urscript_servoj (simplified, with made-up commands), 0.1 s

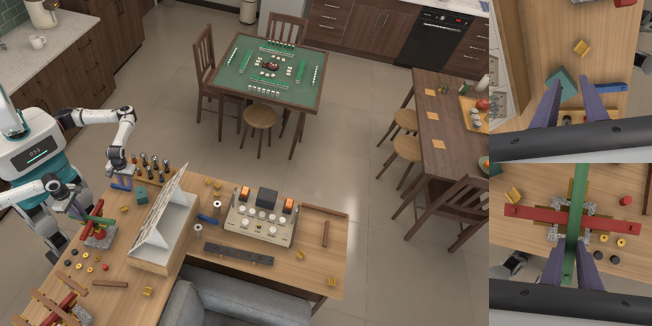R joints 112 25 -100 101 -79 77 47, 469 -48 200, 18 10 -98, 46 -89 0, 19. L joints 99 40 -87 93 -83 98 -9, 490 201 190, 1 0 -100, -88 -47 -1, 32. Torso joints 408. Base. Camera 1460 -326 1605, -32 56 -76, 81 58 9
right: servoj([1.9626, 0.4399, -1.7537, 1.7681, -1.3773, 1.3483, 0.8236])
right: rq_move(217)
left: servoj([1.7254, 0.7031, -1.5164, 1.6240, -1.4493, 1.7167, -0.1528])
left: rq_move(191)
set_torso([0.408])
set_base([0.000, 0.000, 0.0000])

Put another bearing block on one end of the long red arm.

right: servoj([1.9588, 0.4409, -1.7563, 1.7721, -1.3829, 1.3437, 0.8264])
right: rq_move(238)
set_base([0.000, 0.000, 0.0001])
